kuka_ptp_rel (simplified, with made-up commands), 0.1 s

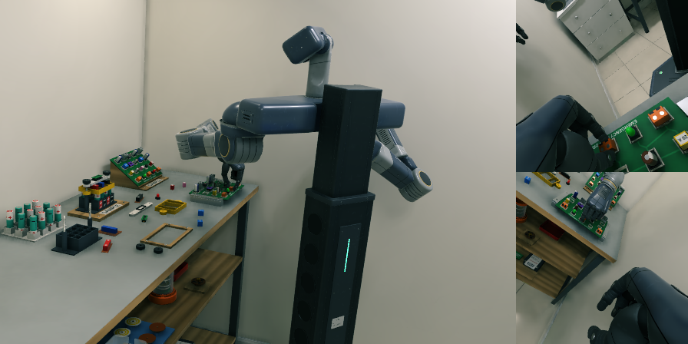R joints 107 61 -55 118 98 -101 -28, 294 -370 162, 0 0 -100, 82 57 0, 11, tips 14 28 124, 15 66 125, 7 43 74, -10 40 66, -21 39 60. L joints -4 78 -76 32 109 -95 -102, 510 -51 40, -1 -1 -100, 75 67 -1, 2, tips 16 -33 124, 16 -55 125, 7 -45 63, -10 -43 56, -22 -42 51. Torso joints 517. Base. Camera -1181 1041 650, 79 -56 -26, -56 -82 9

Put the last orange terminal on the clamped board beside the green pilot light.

R: PTP_REL {A1 0.16, A2 -0.03, A3 0.10, A4 0.16, A5 0.12, A6 -0.07, A7 0.02}
R: GRIP(11.5)
L: PTP_REL {A1 0.52, A2 0.59, A3 0.43, A4 1.19, A5 0.00, A6 -0.51, A7 1.04}
L: GRIP(0.0)
L: SET_thumb({thumb_x -2.0, thumb_y 18.0, thumb_z 6.0})
L: SET_index({index_x -3.0, index_y -15.0, index_z 7.0})
